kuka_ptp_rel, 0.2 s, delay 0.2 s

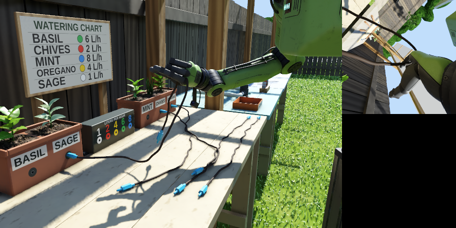R joints -33 51 121 39 -50, 398 -199 295, 94 20 29, -24 96 14, 54, tips 15 0 124, 15 94 126, 6 44 75, -10 40 66. Torso joints 817. Base. Camera 308 523 370, 7 -96 -26, -100 -7 0

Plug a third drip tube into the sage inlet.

PTP_REL {A1 -0.43, A2 6.29, A3 -9.07, A4 12.29, A5 0.09}
GRIP(54.5)
SET_torso({t1 1.2})
